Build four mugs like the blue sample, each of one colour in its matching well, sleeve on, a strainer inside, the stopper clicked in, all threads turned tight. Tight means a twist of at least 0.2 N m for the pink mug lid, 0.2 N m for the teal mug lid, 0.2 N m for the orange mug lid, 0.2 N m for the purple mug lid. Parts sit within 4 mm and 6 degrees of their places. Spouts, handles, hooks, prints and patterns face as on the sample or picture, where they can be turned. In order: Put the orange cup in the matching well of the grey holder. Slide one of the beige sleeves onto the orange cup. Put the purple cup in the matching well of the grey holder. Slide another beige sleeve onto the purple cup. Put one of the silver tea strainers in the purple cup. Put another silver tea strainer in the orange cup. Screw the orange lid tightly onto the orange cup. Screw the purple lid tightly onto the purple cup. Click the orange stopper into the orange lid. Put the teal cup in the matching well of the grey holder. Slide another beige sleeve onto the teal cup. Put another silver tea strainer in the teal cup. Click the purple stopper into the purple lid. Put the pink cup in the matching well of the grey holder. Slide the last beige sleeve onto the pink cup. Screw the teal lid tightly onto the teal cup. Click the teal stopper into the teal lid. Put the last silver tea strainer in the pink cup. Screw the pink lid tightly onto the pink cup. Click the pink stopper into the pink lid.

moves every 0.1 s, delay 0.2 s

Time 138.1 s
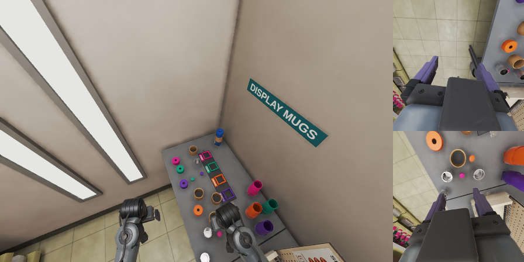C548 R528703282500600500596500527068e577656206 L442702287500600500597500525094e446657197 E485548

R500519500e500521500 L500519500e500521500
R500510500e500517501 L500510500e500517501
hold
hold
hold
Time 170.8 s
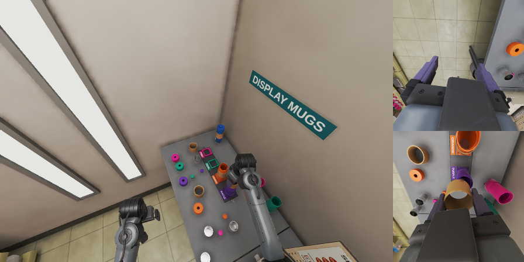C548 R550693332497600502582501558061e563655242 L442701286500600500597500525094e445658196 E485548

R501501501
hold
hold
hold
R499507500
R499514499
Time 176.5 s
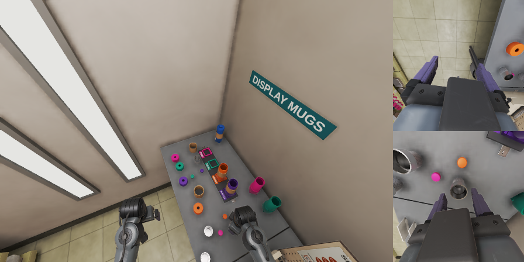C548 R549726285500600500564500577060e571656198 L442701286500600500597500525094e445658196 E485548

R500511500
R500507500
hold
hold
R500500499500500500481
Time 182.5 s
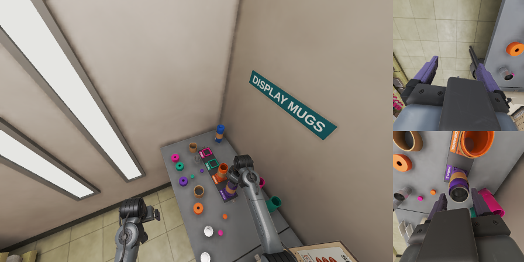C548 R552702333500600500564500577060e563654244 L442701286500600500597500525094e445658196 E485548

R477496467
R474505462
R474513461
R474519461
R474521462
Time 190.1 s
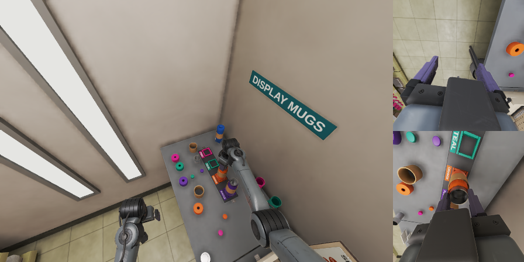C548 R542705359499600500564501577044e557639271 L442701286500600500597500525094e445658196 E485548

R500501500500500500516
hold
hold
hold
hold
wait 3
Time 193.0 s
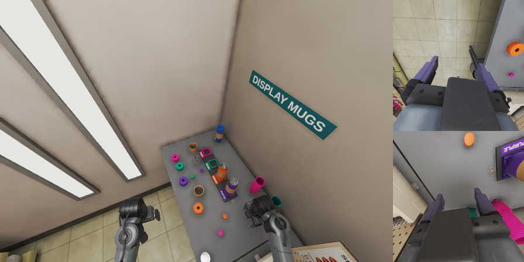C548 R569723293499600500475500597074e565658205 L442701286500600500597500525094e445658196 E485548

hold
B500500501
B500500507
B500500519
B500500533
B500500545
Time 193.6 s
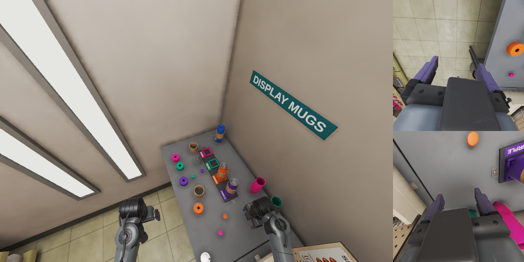C548 R569724293500600500473500596074e566658205 L441701286500600500597500525094e445658196 E485548

B500500555
B500500564
B499501570
B499501573
B500500573
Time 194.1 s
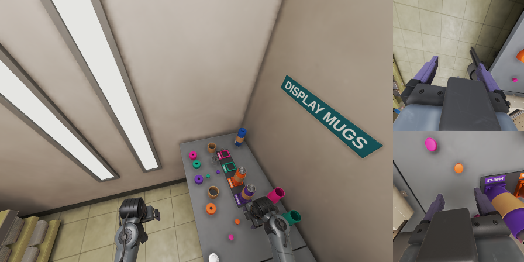C548 R570724294500600500470500595074e569657206 L442700283500600500596500528094e449657193 E485548

B500500572
B500500567
B500500559
B500500550
B500500538
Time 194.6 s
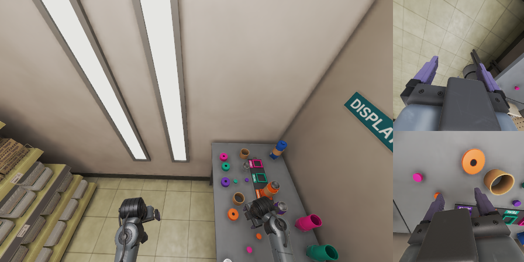C547 R567725297500600500471500596074e565658209 L439702287500600500596500527094e445658198 E485548

B500500526
B500500512
hold
hold
R500505500 B500500500
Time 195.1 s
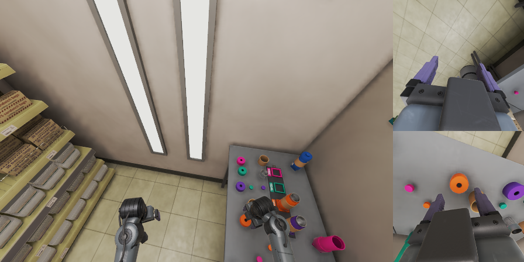C548 R571721290500600500473500596074e568654202 L443698283500600500597500525094e447655193 E485548

R499511500
R499517501
R500520501
R500517501
R499512500
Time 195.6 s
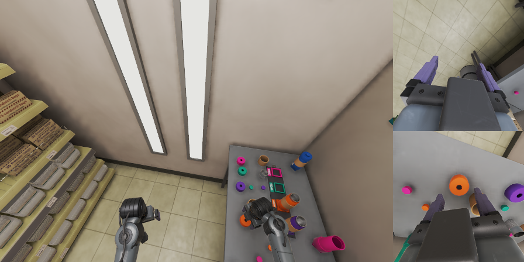C548 R571726290500600500473500596074e570654203 L443698283500600500597500525094e447655193 E485548

R499506500
hold
hold
R500505500
R500510500
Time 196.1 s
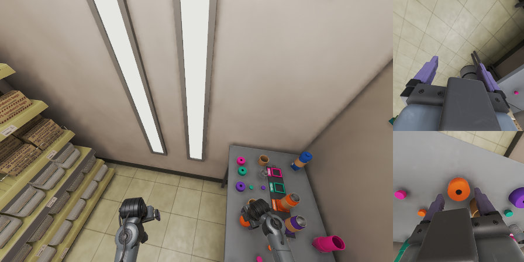C548 R571731290500600500473500596074e573654204 L443698283500600500597500525094e447655193 E485548

R500516500501500499500
R500519500
R501517500500500500500
R500511501
R499505500
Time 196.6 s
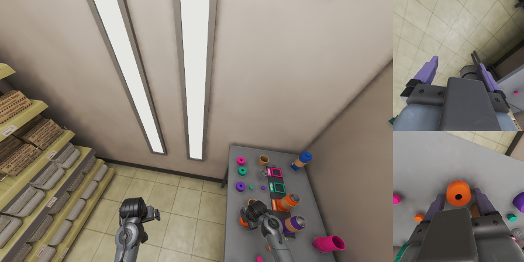C548 R571738290501600500473500596074e577654205 L443698283500600500597500525094e447655193 E485548

R500502500
hold
R500500500500500500481
R500499500
hold
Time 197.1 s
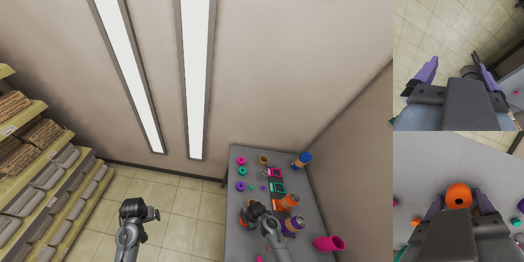C548 R571741290500600500473500596074e578654207 L443698283500600500597500525094e447655193 E485548

hold
hold
hold
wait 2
R501492500500498500496
R503482501500496500500
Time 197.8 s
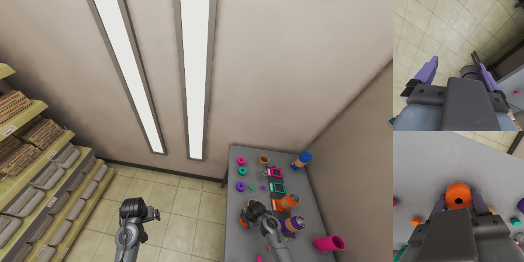C548 R571741290500600500473500596058e578654207 L443698283500600500597500525094e447655193 E485548

R509471503500493500500
R516462506500491500500
R524459509500489500500
R531459510499488500500
R536463512499488500500
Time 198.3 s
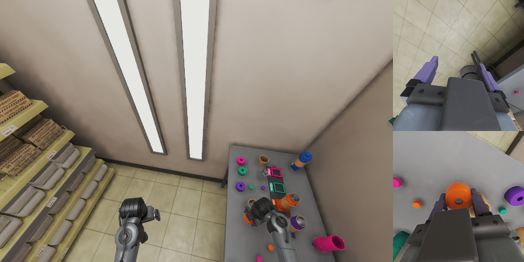C548 R576726292500600501462499592058e574655205 L443698283500600500597500525094e447655193 E485548

R539466513500488499500
R541468513500488499500
R542468513499488500500e493497536
R541469514499488500500e499496538
R542469514500489499500
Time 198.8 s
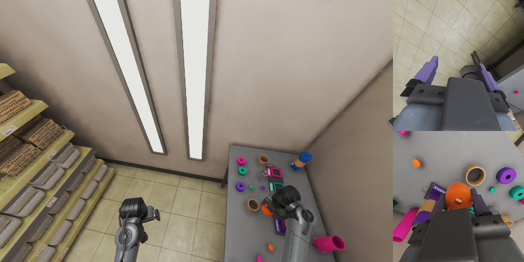C548 R597707298500600500441500581058e561655219 L443698283500600500597500525094e447655193 E485548

R543471514500488499500
R544475515500488500500
R544485515500489500500
R541496513500490499500
R529505509500491499500
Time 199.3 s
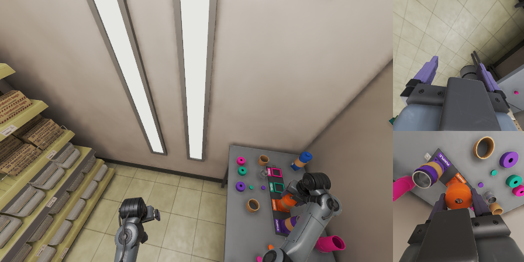C548 R621692306500600500425500566058e565651240 L443698283500600500597500525094e447655193 E485548

R516509505501494500500
R506507502501497500500
R502502500500499500500
hold
hold
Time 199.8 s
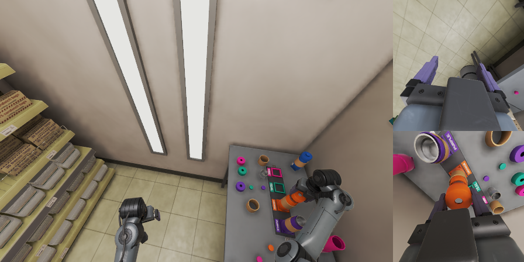C548 R632694309500600500417500556058e578649245 L443698283500600500597500525094e447655193 E485548

hold
hold
R499500501
hold
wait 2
R500505500
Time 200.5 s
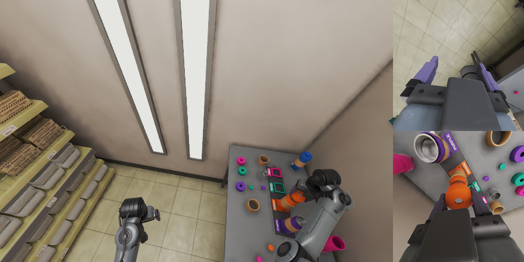C548 R632694310500600500417500556058e578649245 L443698283500600500597500525094e447655193 E485548

R500510500
R500513500
R500513500
R500510500
R501507500
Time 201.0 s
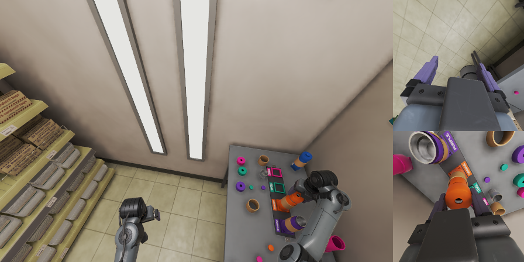C548 R632698310500600500417500556058e580649244 L443698283500600500597500525094e447655193 E485548

R501505500
R500504500
hold
hold
hold
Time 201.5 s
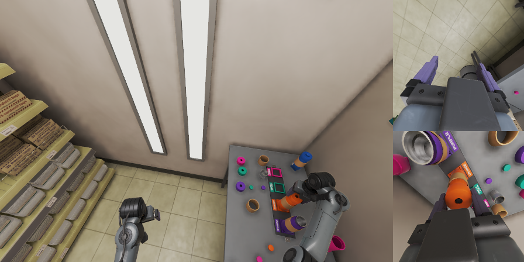C548 R632702310500600500417500556058e582649242 L443698283500600500597500525094e447655193 E485548

R500502500
R500504500500504500500
R500503500500523500500
R500501500500543500500
R500501499500552500500
R499501499500553500500
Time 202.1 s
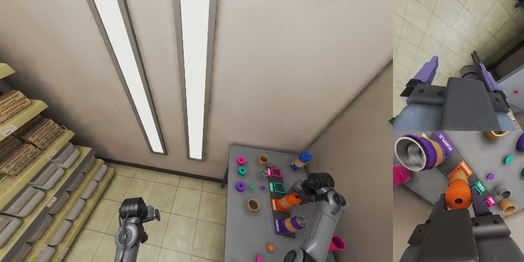C548 R632703310500600500433500574058e582650241 L443698283500600500597500525094e447655193 E485548

R499501499500553500500
R499501499500553500500
R499501500500553500500
R499501500500553500500
R499501500501553501500
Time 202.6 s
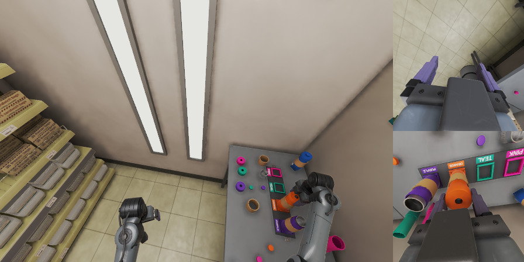C548 R632703309500600500528500596058e581651236 L443698283500600500597500525094e447655193 E485548

R499501500501553501500
R499501500500554500500
R499501500500554500500
R499501500500553501500
R499501500500553501500
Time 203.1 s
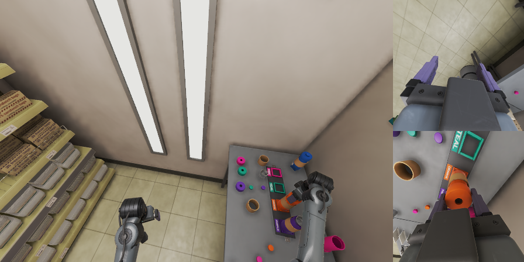C548 R632703309501600500597499526058e582652234 L443698283500600500597500525094e447655193 E485548

R499501500500553500500
R499501500500553500500
R499501501500553501500
R499501501500554501500
R499501501500554500500
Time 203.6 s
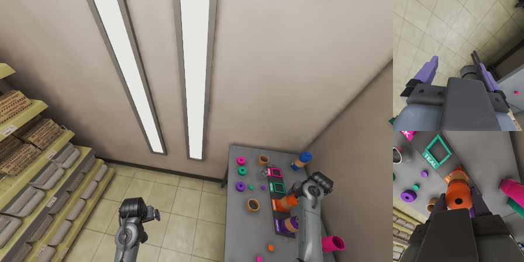C548 R631703309501600500573500431058e584651234 L443698283500600500597500525094e447655193 E485548

R499501501501553500500
R499501501501553501500e506494512
R500501501501553501500
R499501501500553500500
R499501501501553500500e501497506
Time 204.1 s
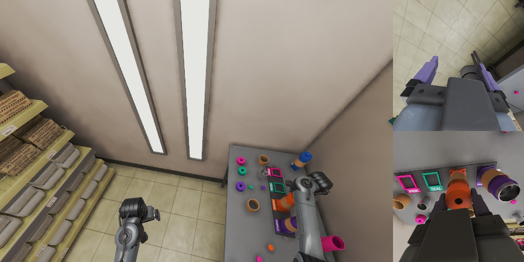C548 R631703309500600500479500402058e588649238 L443698283500600500597500525094e447655193 E485548

R500501501501553500500e498500502
R500501501501554500500e497500501
R500501501501554500500e497500500
R500501501501553500500e497500500
R500501500501553500500e498500500
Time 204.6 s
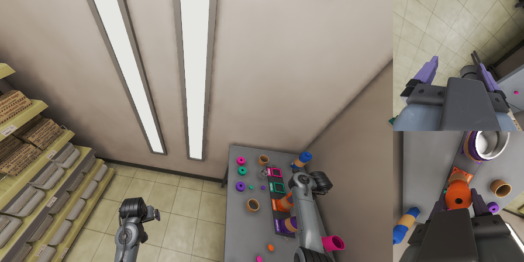C548 R631704310500600500406500467058e589648242 L443698283500600500597500525094e447655193 E485548

R500501500501553500500e498500500
R500501500501553500500e498501499
R500501500500551500500e498500500
R500501500500536500500
R500500500500520500500
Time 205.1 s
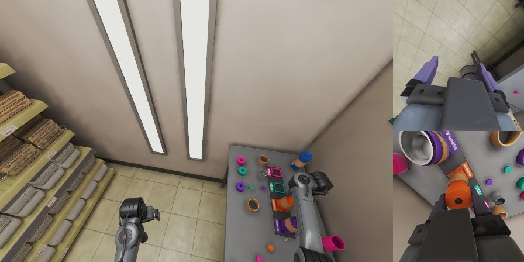C548 R632704310500600500422500563058e589648242 L443698283500600500597500525094e447655193 E485548

R500500500500509500500
hold
hold
R500500500500500500510
hold
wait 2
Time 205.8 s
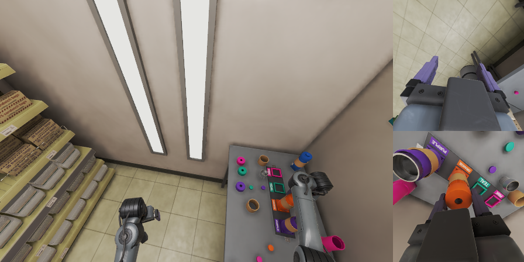C548 R632704310500600500443500582058e589647243 L443698283500600500597500525094e447655193 E485548

hold
hold
R500500500500496500500
R500500500500477500500
R500501500500457500500
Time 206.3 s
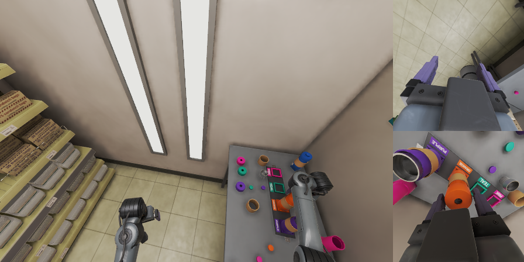C548 R632704310500600500442500581068e589647243 L443698283500600500597500525094e447655193 E485548

R499501499500448500500
R499500500500446500500
R500499500500446500500
R500499500500447500500
R500500500501447500500
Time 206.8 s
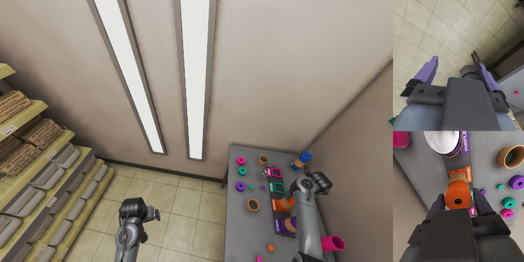C548 R632704310500600500400500510068e587649238 L443698283500600500597500525094e447655193 E485548

R500500500501446500500
R500500500500446500500
R500500500500447500500
R500500500500447500500
R500500500500447500500
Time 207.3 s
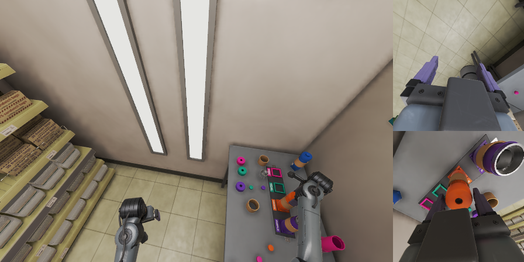C548 R632704310500600500440500420068e584651235 L443698283500600500597500525094e447655193 E485548

R500500500500447500500
R500500500500446500500
R499500500500446500500
R500500500500450500500
R500500500500470500500
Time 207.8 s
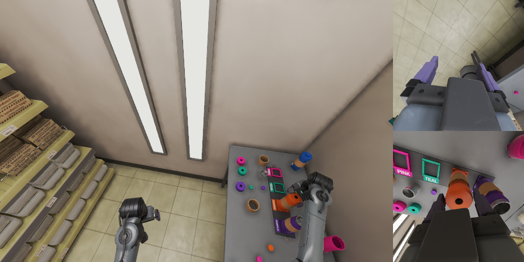C548 R632704309500600500538500407068e581652234 L443698283500600500597500525094e447655193 E485548

R500500500500490500500
hold
R500500500500500500488
hold
hold
hold
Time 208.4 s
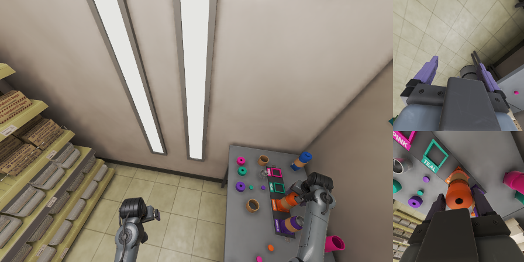C548 R631704309500600501569500428068e581652234 L443698283500600500597500525094e447655193 E485548

hold
hold
R500500500500504500500
R500500500500523500496
R500500500500542500500
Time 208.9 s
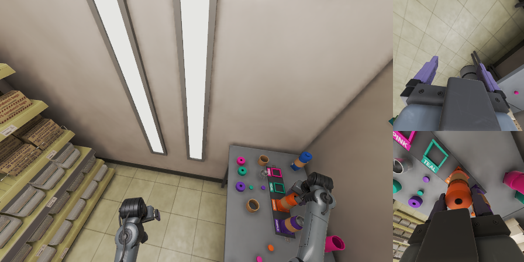C548 R632704309500600501569500427059e581652234 L443698283500600500597500525094e447655193 E485548

R500500500500550500500
R500501500500552500500
R500501500500552501500
R500501500500552501500
R499501500500552500500
